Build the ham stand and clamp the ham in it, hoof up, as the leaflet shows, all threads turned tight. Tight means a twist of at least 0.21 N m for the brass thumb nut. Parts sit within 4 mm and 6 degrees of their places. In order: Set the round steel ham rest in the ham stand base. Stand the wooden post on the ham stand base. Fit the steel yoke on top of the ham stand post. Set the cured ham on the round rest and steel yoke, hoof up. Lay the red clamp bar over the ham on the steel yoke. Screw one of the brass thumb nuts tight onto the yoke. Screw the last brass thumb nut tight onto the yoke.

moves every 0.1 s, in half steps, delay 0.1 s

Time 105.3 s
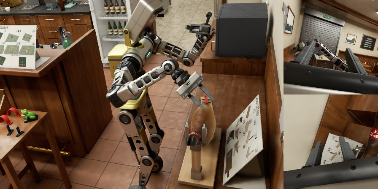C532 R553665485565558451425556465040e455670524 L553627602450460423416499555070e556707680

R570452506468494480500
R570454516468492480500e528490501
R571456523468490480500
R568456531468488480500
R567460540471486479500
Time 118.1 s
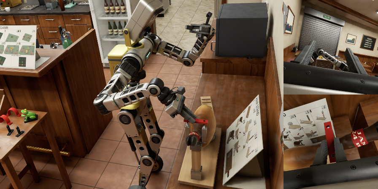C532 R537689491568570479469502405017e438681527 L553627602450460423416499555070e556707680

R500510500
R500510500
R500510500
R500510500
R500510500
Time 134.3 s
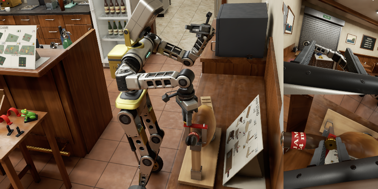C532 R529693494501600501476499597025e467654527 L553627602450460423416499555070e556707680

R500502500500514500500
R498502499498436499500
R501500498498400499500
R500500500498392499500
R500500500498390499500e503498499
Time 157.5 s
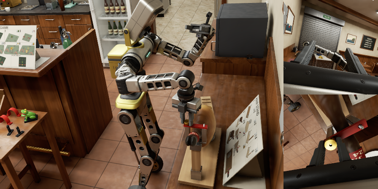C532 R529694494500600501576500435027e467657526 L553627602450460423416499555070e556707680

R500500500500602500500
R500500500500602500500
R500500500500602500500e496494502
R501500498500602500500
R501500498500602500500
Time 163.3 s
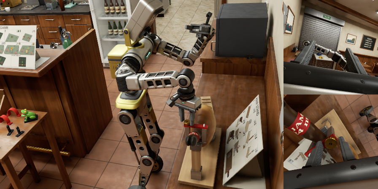C532 R529692494500600501424500565038e467654527 L553627602450460423416499555070e556707680

R499448502
R499466502
R500484500
hold
hold
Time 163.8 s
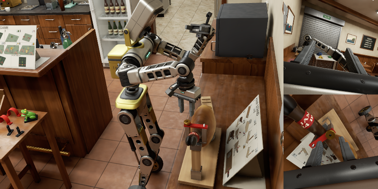C532 R529681494501600501424500565038e470650529 L553627602450460423416499555070e556707680

B501500500
B508500500
B517500500
B520500500
B512500500
hold
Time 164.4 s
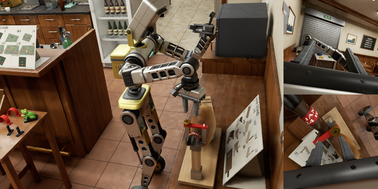C532 R535681492500600501424500565038e476650528 L558627600450460423416499555070e562707679

hold
hold
hold
hold
hold
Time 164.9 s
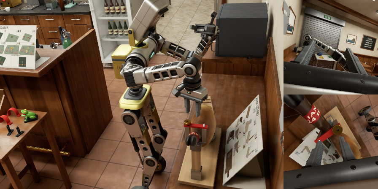C532 R535681492500600501424500565038e477650527 L559627600450460423416499555070e562707678

R500502512500496500510
R502506527500492500500
R503510552500486500500
R504514573500478500500
R505518590500472500500
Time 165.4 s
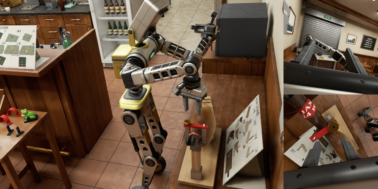C532 R535682498500600500420500560048e473651526 L559627600450461423416499555070e562707678

R506522600500470500500
R504522606502468501500
R506522607502468501500e491502499
R509524607503468499500e499496502
R511526606503468499500e508494503
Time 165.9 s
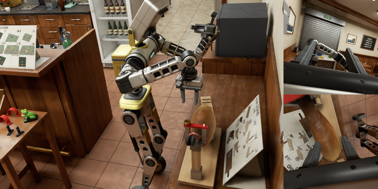C532 R536688525500600500407500536048e467654525 L559627600450461423416499555070e562707678

R512530605502468501500e521490504
R515532604500466500500e529484506
R521536603500466500500
R524538600502466501500
R527542597503466499500
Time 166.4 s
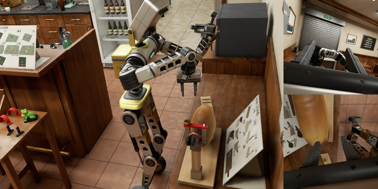C532 R539696553500600499400500506048e473651526 L559627600450460423416499555070e562707678

R529544596503468499500
R531546593500468500500e573480527
R534548592500466500500e579482533
R538552590501466498500e583492538
R543554586503466499500e587500543
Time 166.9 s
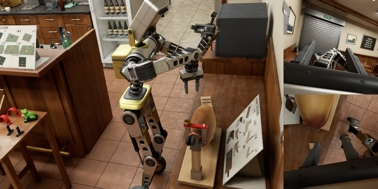C532 R547708579500600500403500475048e492646533 L559627600450460423416499555070e562707678

R545556583501468498500
R547558579501468498500
R548560577500468500500
R552562575500468500500
R553562573501468498500
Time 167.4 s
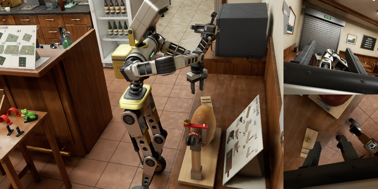C532 R558723602500600500415500447048e515649547 L559627600450460423416499555070e562707678

R554562572501468498500
R552562571501468498500
R552564571501468498500
R552566571499470497500
R550570567499470497500
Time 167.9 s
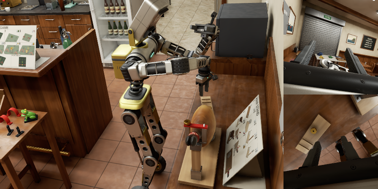C532 R571740622499600500435500424048e532661566 L559627600450460423416499555070e562707678

R544578558498474499500
R537588547500480500500
R527588529501486498500
R515580514499492497500
R507560504
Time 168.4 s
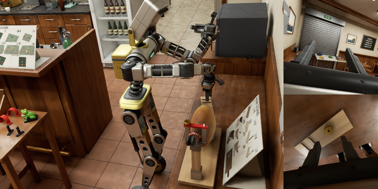C532 R581762637499600500453500412048e539679585 L559627600450460423416499555070e562707678

R503538502
R503516499
R501504498
hold
hold
R501508498
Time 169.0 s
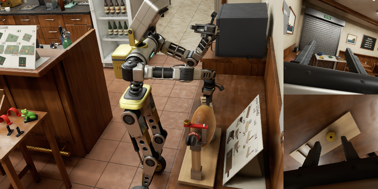C532 R582771637500600500454500411048e539685588 L559627600450460423416499555070e562707678

R502518497502500501500
R499530497
R498538499
R500532500
R500522500
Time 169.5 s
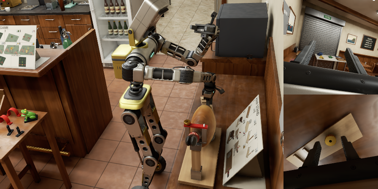C532 R582777637500600500454500411048e539689589 L559627600450460423416499555070e562707678

R500512500
R500504500
hold
R500498500500500500460
R500500500500500500460
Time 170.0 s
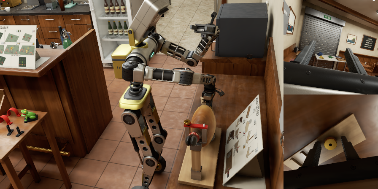C532 R582780637500600500454500411048e539691590 L559627600450460423416499555070e562707678

R500500500500500500460
R500500500500500500490
R500500500500500500490
R500500500500500500490
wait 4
R500488500
R493474503500496500500
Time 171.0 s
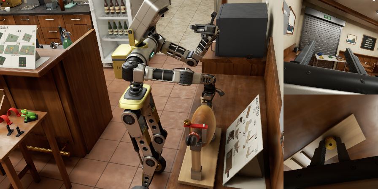C532 R582780637500600500454500411025e539691590 L559627600450460423416499555070e562707678

R468464510500488500500
R439462518500480500500e503448476
R417462519500472500500e502444475
R406464510500466500500e497450467
R412460485500464500500
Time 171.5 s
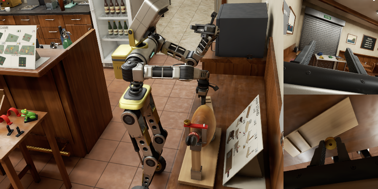C532 R571771640500600500467500406025e539681585 L559627600450460423416499555070e563707678

R425456453499464502500
R439450428499464502500
R449450416499464502500
R455450410499466502500
R456450409499466502500
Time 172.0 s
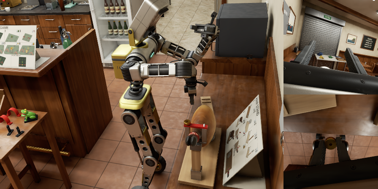C532 R552759626501600500500500400025e534667567 L559627600450460423416499555070e562707678

R456448409500466500500
R456448409500466500500e419458418
R458450410499464502500e411462423
R460448409499464502500e402474427
R465446405499466502500e392482432
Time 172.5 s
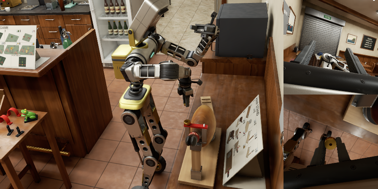C532 R540745602501600501532500405025e514656543 L559627600450461423416499555070e563707678

R470448405499466502500e384496437
R472446405500464500500e381522445
R475446404500464500500e380534451
R481444403497464501500e394532466
R486444402497466501500e410528481
